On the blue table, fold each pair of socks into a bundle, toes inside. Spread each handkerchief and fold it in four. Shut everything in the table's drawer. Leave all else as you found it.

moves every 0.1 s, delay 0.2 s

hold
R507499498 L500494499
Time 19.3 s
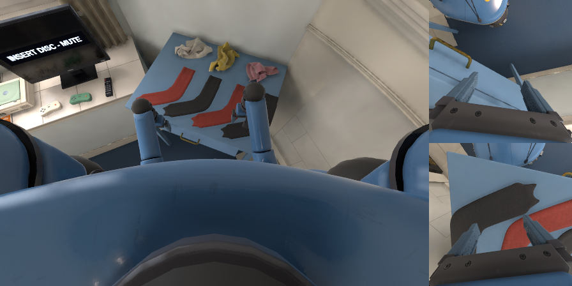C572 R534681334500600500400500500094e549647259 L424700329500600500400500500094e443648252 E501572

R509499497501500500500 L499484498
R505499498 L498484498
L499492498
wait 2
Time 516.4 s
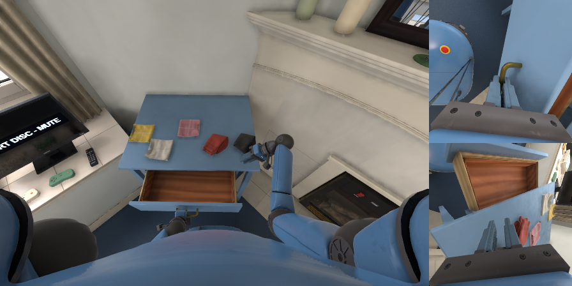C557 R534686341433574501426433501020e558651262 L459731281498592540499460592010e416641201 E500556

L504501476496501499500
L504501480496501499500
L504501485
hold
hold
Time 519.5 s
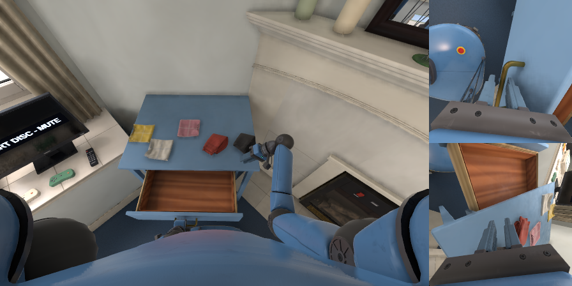C557 R534686341433574501426433501020e557651263 L459731270499594534500466594026e403638208 E500556

L501499500
L502500500
L501500500
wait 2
L498484494501500500503
R500500500500499499503 L496469489502499500505
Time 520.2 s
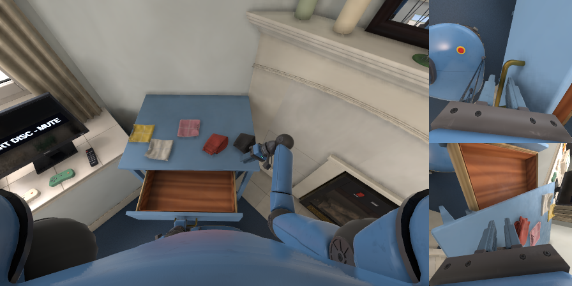C557 R534686341433574501426433501020e557651263 L459731270499594534500466594026e403638209 E500556

R500500501502496495500 L496465492500499500500
R499500503505492491507 L499467499499500500503
R498499506506490489500 L501467503499500500500
R498498509506490489504 L503468506498500500503
R497497511505491490500 L504470509498500499500
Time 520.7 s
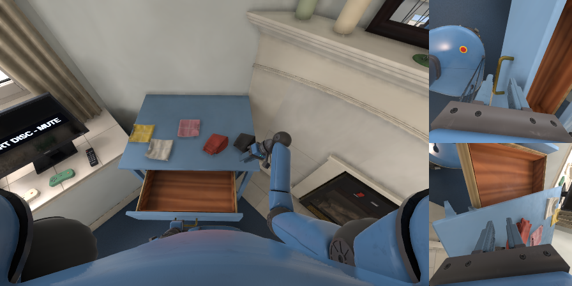C557 R533686342440580499420440491027e557651264 L459715267499594535500465594034e394633211 E500556

R496497512504492491504 L504472511499500499503
R496498513504492492500 L504475513499500500500
R496499512504492492503 L504479514499501500503
R498499511505492491500 L505483517499503500500
R500500509505492491503 L506485520500505500504
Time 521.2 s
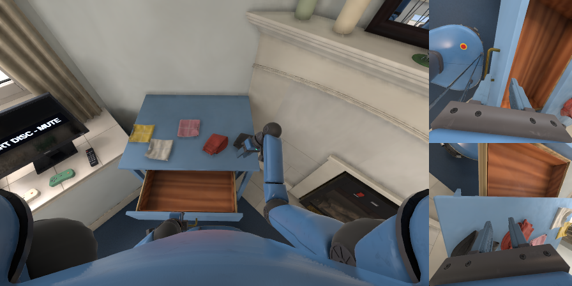C557 R531685348455589498414456473039e554649270 L460700273500595532499468595043e402633200 E500556

R500500509505492491500 L507485526500505500500
R501500510504493492503 L507486530500505500503
R502501510504493492500 L508487534500506500500
R502501510504493492503 L508488538500506500503
R502500510504493492500 L509489540500505500500
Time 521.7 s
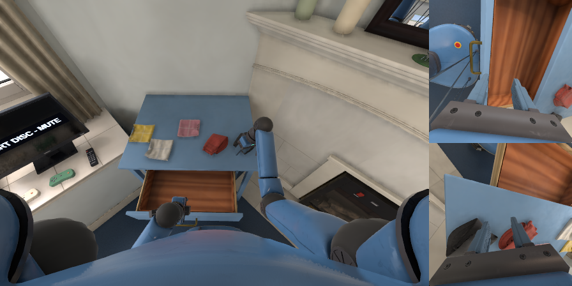C557 R531685354471596501414474457044e551647275 L464692287503595531508469595050e420641199 E500556

R503500510504494493503 L509490541500504500503
R503500510504494493500 L510491542500504500500
R503499510504493493504 L510492542500505501503
R502499510503493492500 L511494541501505500500
R502500509503493492500 L511496540501505500500
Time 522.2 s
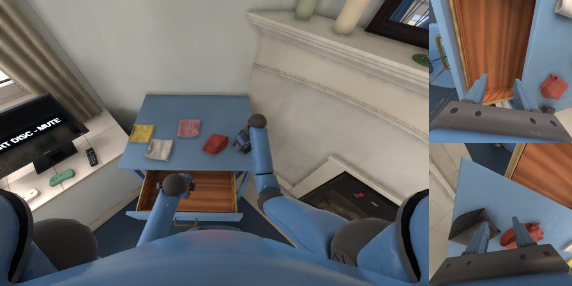C557 R533685359484599505417490445055e549646278 L469686309506595530517469594059e436651217 E500556

R501500509504493493500 L511498538500506500500
R501500509504494493505 L511499537500507500504
R501501509504494493500 L513500538500508500500
R501501510504493492503 L514501540500509500500
R501502510504493492500 L515501542501509500500
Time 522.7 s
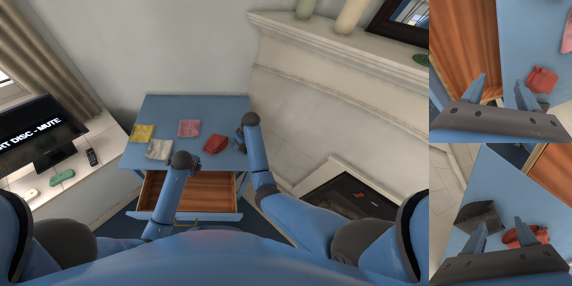C557 R534685364497599511425505434059e547644281 L475685331510595529528469591063e445654239 E500556

R500502510504493492500 L515501542501509500504
R500502509504493492500 L516502540500509500500
R501502509504493493505 L515502538500509500500
R501502508504494493500 L514502535501508500500
R501501508504494494500 L513501532501508499503
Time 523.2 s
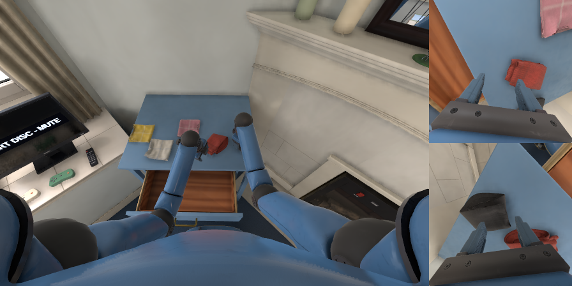C557 R534687370510598519436521426067e544643282 L483686354514595527544470585067e451651262 E500556

R500501506503495495500 L510501527500507499500
R500501504502496496500 L507501521500505500500
R500500503 L504500512
R500499501501500499503 L502499503
hold
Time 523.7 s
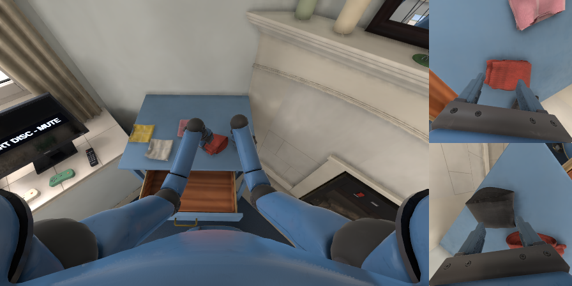C557 R534687373517595525446530421067e542643281 L489687369518595525554469579070e456645277 E500556

R500500499500500500500
hold
R500500500
hold
hold
R500500500501504501500 L500500500500496499503
